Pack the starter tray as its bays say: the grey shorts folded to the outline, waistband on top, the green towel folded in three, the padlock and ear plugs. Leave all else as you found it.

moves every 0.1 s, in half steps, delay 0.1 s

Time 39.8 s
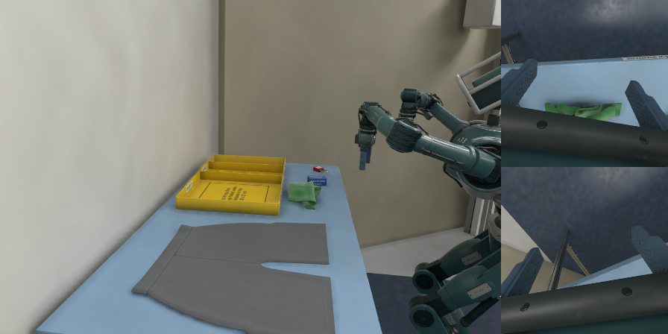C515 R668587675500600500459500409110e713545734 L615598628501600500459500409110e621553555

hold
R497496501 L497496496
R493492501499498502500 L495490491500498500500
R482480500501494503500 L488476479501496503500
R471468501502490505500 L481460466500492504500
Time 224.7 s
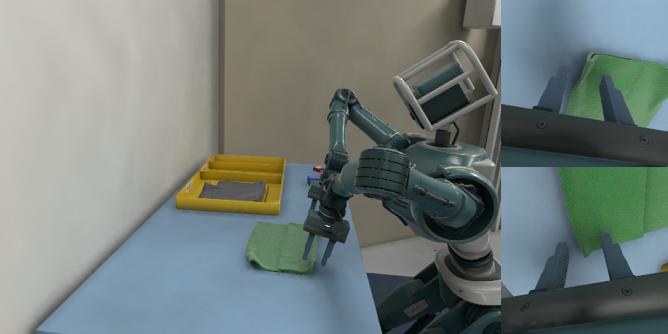C515 R560629560479598504403479515040e587535620 L550628493479598503403478515040e563546423

R496470500 L497470501497500492500
hold
R500498500 L500500500
hold
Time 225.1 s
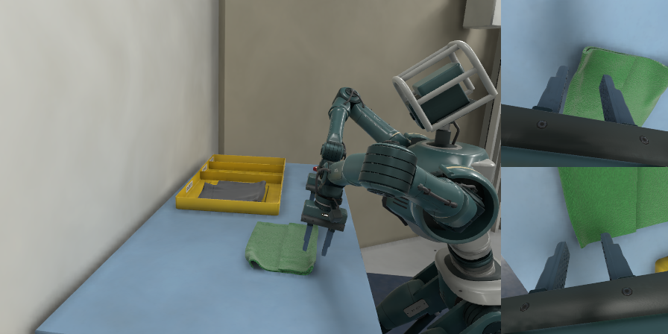C515 R559622560484599502402484515040e590534622 L549622493484599502402484515040e565544422

L497498501
R490494502499500497500 L490492502501500498500
R480484504498500495500 L480484504500500496500
R464472505500500491500 L466474506500500491500
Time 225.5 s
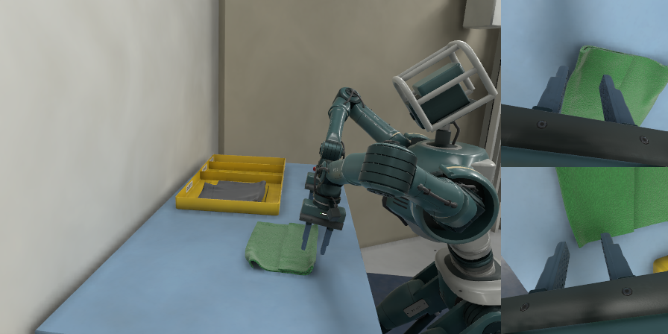C515 R558621561486599502402485515040e590534623 L548621493485599502402485515040e565544422

R448466506499500488500e494502495 L451468510499500488500
R437470507499500488500e486506491 L439470511499500488500
R434480508498500490500e479512488 L437478512499500488500
R431490509497500492500e473516483 L435490511
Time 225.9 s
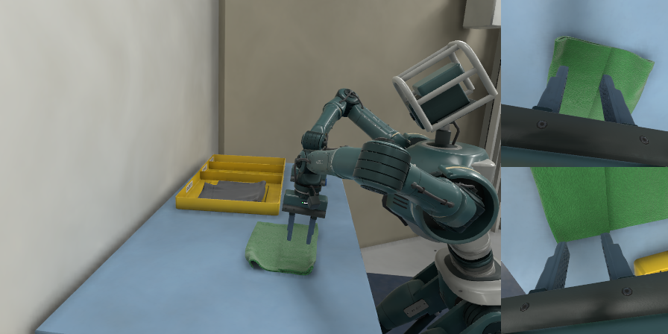C515 R547615562493600501401493515040e589535622 L537615495493600502401493515040e563544425

R429498508498500495500 L432498512498500495500
R427500509500500496500 L430500513e476506537
R426500507 L428500512500500496500e477506540
R426500507499500497500 L429500510
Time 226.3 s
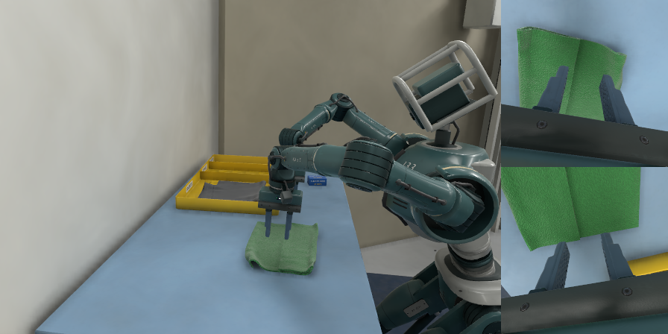C515 R531614564498600500401498515040e583539618 L522614498497600501401497515040e558545432

R429500506499500497500 L431500509499500497500
R445500505499500497500 L447500508499500497500
R464500501 L466500506
R484500501 L484500501
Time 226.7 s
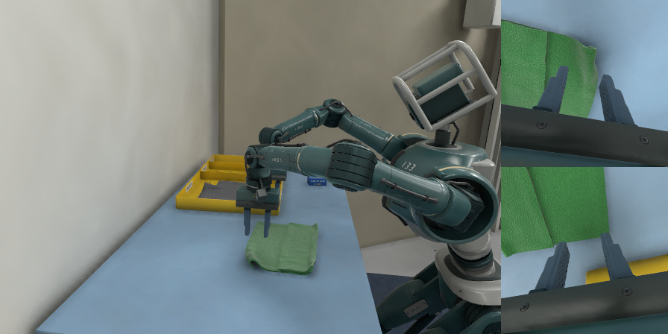C515 R518615565501600500401501515040e576544612 L509614500500600500401500515040e553548440

L496500500
R499500502
hold
R500502500 L500502500
R498516499 L499514506
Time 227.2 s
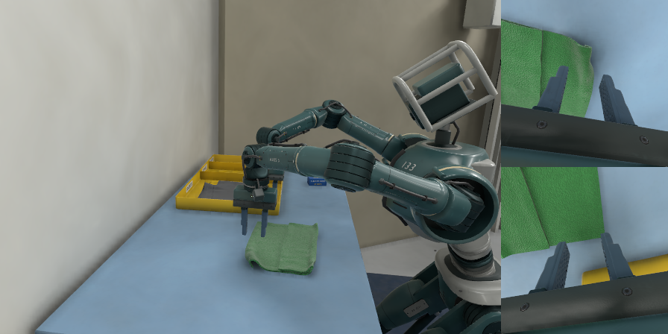C515 R517615566500600500401500515040e575545611 L508614500500600500401500515040e553549441

R496530498500500500497 L500530513500500500497
R495546497 L500546522e488514521
R493554497 L500556527500500500496e485518526
R494560499 L500560529e484522528
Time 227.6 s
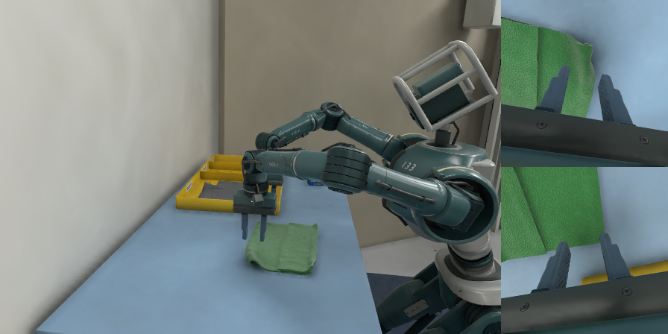C515 R516620565500600500401500515037e574547611 L508620502500600500401500515037e551551443

R492558498 L500558527
R495550497 L502548523
R496538498502500501497 L500538518
R498520499 L499520511
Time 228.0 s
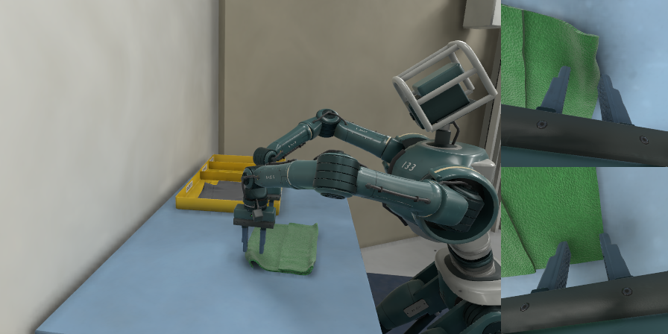C515 R515632565500600500401500515037e571553609 L508632508500600500401500515035e548556449

R498506499500500500500 L500508504
hold
hold
hold
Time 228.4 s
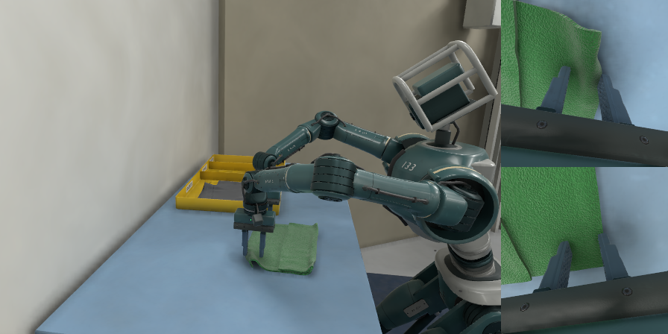C515 R515635565500600500401500515034e570555609 L508635509500600500401500515035e547557450

hold
R500502500
R500504500 L500502500
R500506500 L500506500
R500508500 L500508500
R500508500 L500508500
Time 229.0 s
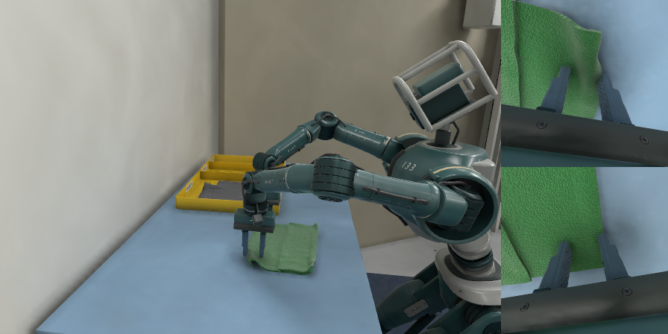C515 R515635565500600500401500515034e570555609 L508635509500600500401500515035e547558450

R500506500 L500508500
R500506500 L500508500
R500508500 L500508500500498500497
R500508500 L500508500498500499490
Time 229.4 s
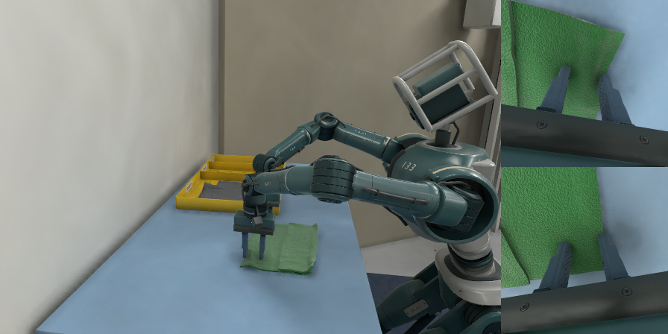C515 R515637565500600500401500515034e569556609 L508637509500600500401500515035e547558450

R500508500 L500508500498500499500
R500508500500500500496 L500508500500500500506
hold
hold
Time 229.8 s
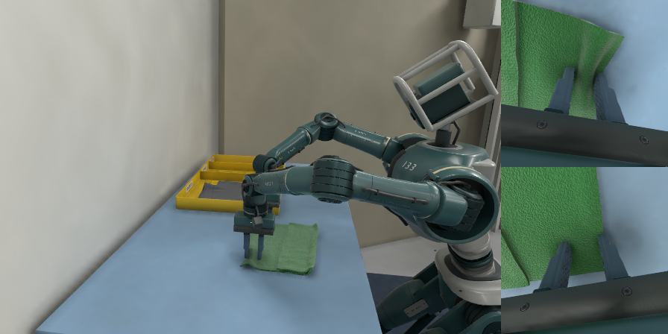C515 R515637565500600500401500515033e569556609 L508637509500600500401500514026e547559450

hold
R502508501501500498496 L501506498500500500494
hold
hold
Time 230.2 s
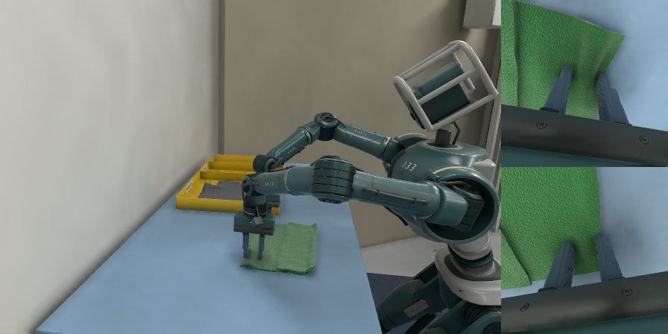C515 R515637565500600500401500515027e569556609 L508637509500600500401500515027e547559450

L498508499
R500506500500500500497 L498508499498500499497
L500508500498500499496
R499508502
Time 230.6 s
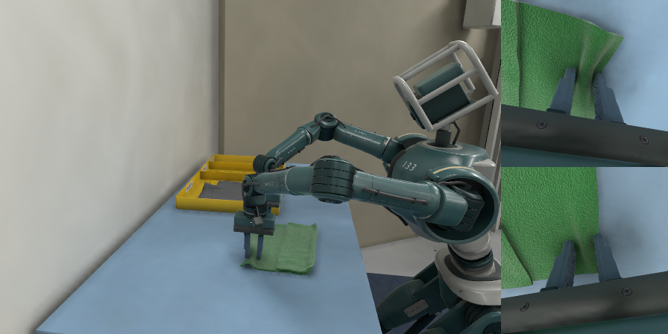C515 R515637565500600501401500515024e569556609 L508637509500600500401500514022e547559450

hold
R499508502500500500496 L501506498500500500497
L501508498500500500508
hold
hold
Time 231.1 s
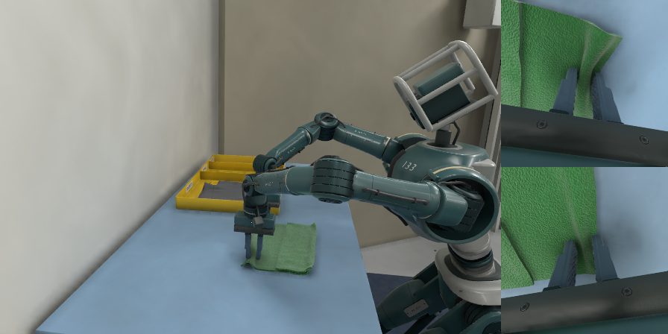C515 R515637565499600500401499515020e569556609 L508637509499600500401499514020e547559450

R502508501501500498496 L498508499501502498496
hold
L501506498498500499500
L501508498
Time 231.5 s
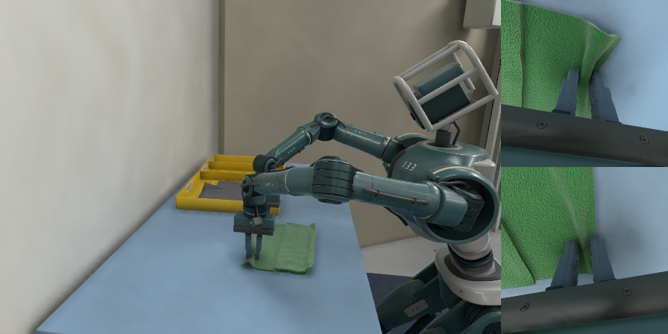C515 R515637565500600501401500515016e569556609 L508637509500600500401500515016e547559450

R500508500500500500496 L500508500500500500497
hold
hold
hold
R501508503498500499497 L501508498498500499496
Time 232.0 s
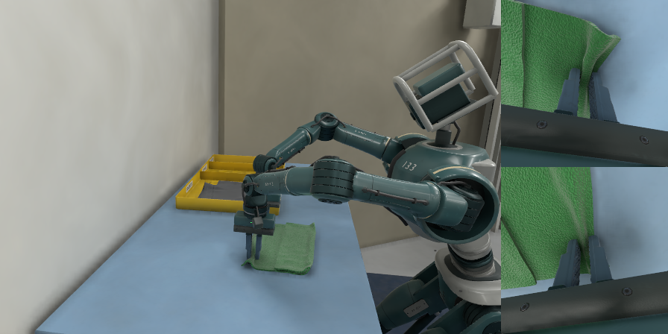C515 R515637565499600501401499515013e569556609 L508637509500600500401500515013e547559450

hold
R500508500501500498500
hold
R502508501501500498497 L498506499500500500497
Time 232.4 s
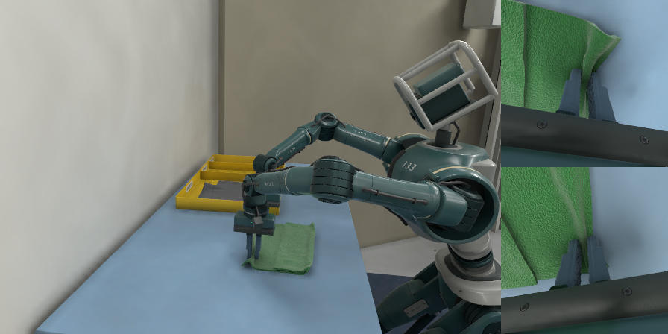C515 R515637565500600500401500515010e569556609 L508637509500600500401500515011e547559450

L500508500500500500504
R502508501500500500503
hold
R500508500500500500497 L501508498501500498490
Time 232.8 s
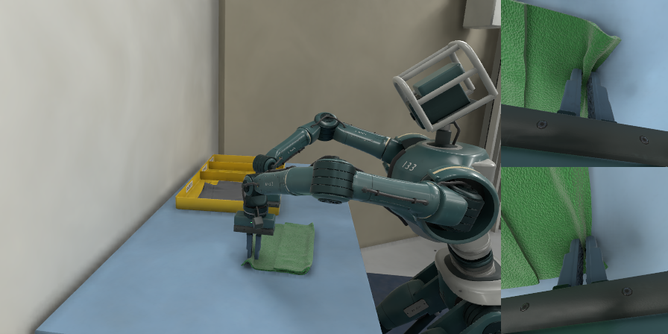C515 R515637565500600500401499515007e569556609 L508637509499600500401499514009e547559450

hold
L498506499498500499497
R501508503 L498508499
hold
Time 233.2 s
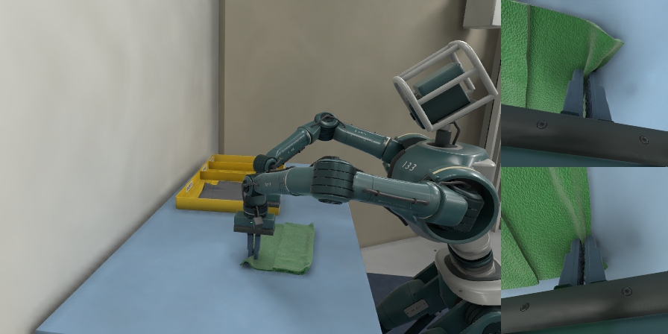C515 R515637565499600500401499515004e569556609 L508637509500600500401500514005e547559450

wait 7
R502506501499500497500 L501504498
R502502501500500496500 L501500498501500498500
R504494502501500494500 L501496498500502496500
R504486500501500494500 L503488499499502493500
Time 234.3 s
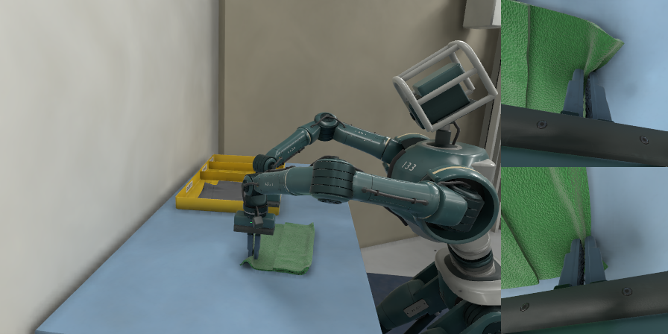C515 R515637565500600500401500515004e569556609 L508636509500600500401500514005e547559450

R507476499499500493500 L507480499499500493500
R510472498498500490500 L510474498499500493500
R514470498 L512472497
R517470497500500500500 L512472497500500500500
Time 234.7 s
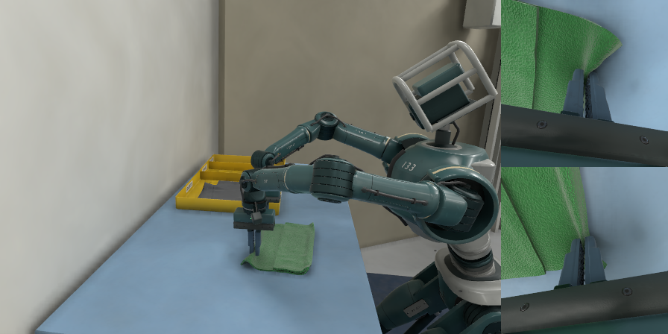C515 R516633564506600499401506515004e570555609 L510633509505600499401505515005e547558450

R524470496501500507500 L520472496501500507500
R531472495502500510500 L527474495501500512500
R536474495503500512500 L534478494503500512500e518468471
R537478496502500514500 L534482494503500512500
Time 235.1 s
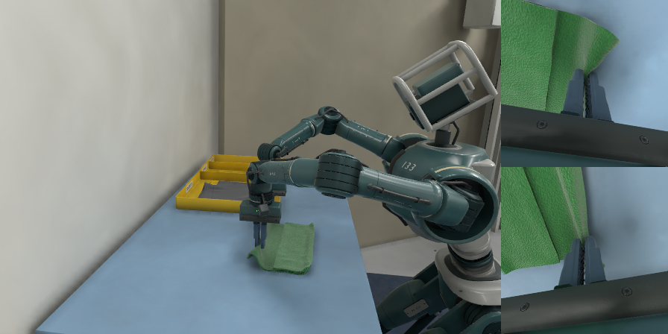C515 R521626563502600500401502515004e573550612 L514627508501600500401501515005e549554446

R536484495502500514500 L531486495502500514500
R533492496503500512500 L529492494502500514500
R530498497503500512500 L527498495502500514500
R528502498502500514500e519476507 L524502496502500514500
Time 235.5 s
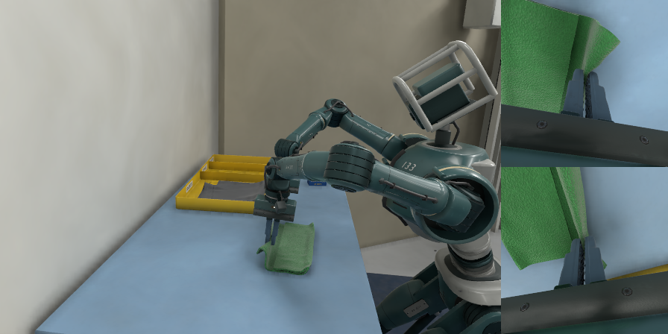C515 R529623562492600502402492515004e578544616 L521624507491600502402491515005e553549440

R523504498502500514500 L521504497502500514500
R523506498502500514500 L521504497502500514500
R523510498502500514500 L522506495500500513500
R523508498502500514500 L520506496502500514500
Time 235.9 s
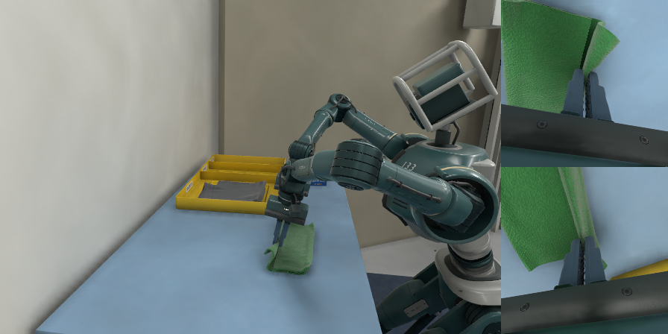C515 R534623562482598503403482515004e582540617 L526625506481598503403480515005e555546437

R523510498505500513500 L520508496502500514500
R521510497505500513500 L520508496502500514500e508486497
R521512497502500514500 L518510495502500514500
R521512499502500514500 L517510497502500514500
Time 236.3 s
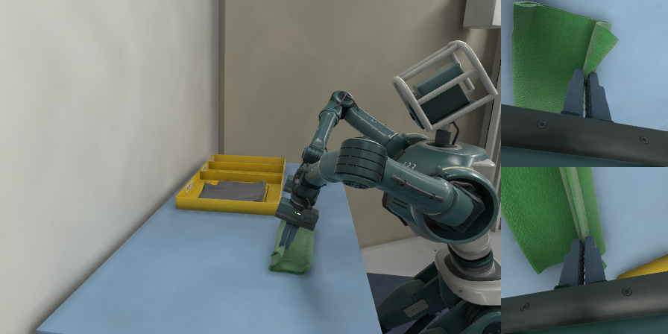C515 R539625561472596505405471514004e584537617 L530626506471596505406470515005e557544436

R519514498502500514500 L517512497503500512500
R519516498502500514500e495506497 L517514497502500514500
R516516499503500512500e490514502 L514514498503500512500
R513516500502500510500e489518504 L512514499501500512500
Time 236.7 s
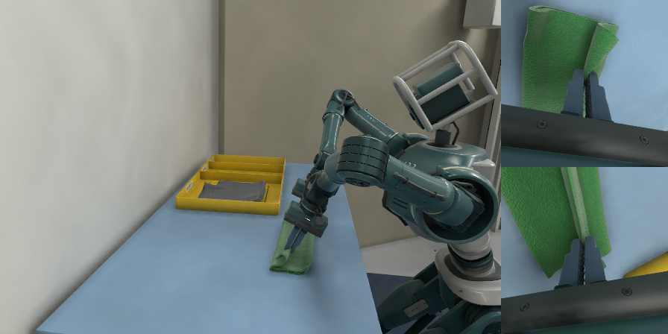C515 R543628560462592506409461514004e584536617 L534629505461592506409461514005e557544436

R512514499502500510500e491514500 L510512498500500509500
R510510498501500507500e493508497 L509510500501500507500
R507506499502500505500 L504506500
R503504499 L503504499501500503500
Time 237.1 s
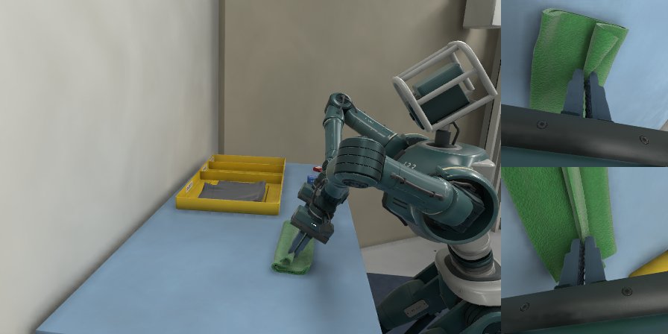C515 R546631560456589507412455514004e582539617 L536631505455589507412454514005e556545437

R502504501 L501502498
hold
R500500500499500502500
hold
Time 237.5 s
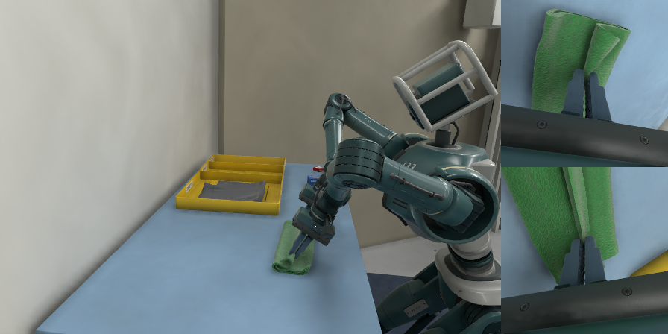C515 R546632560455589507412454513004e581539616 L536632505454588508413453514005e556546437

hold
R500494500499500497510 L500496500499498497510
R502490501499500493524 L500492500497498492523
R502490501499500488500 L502490501497500488500
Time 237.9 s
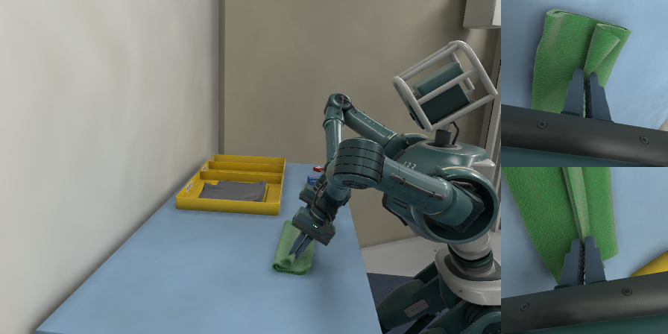C515 R546631560455589507412455513007e582539617 L536631505455589507412454513008e556545437

R502492501499500484527 L502492501497500483524
R501494498496500480500 L503494499497500479500
R501498498495500478522 L504498500498500477520
R503502499496500476500 L504502502498500477500
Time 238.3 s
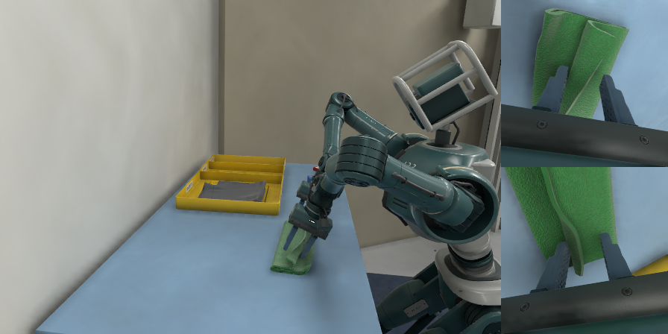C515 R546629560465594506408465514043e583539618 L537630505465594505407465514043e557544436

R503502499498500477508 L502504501495500478509e496502505
R503502499498500481500 L501504498496500480500
R500502500496500485500e497504501 L501502498496500485500
R500502500498500490500
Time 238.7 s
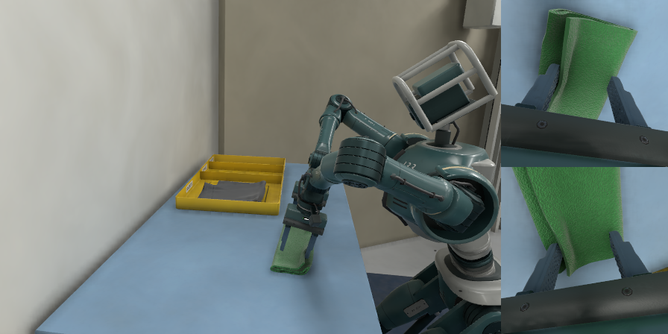C515 R547630560481598503403480515060e582541619 L537630505481598503403480515060e556545436

R500500500 L500500500499500497500
hold
hold
R504500500 L504500500501500498500
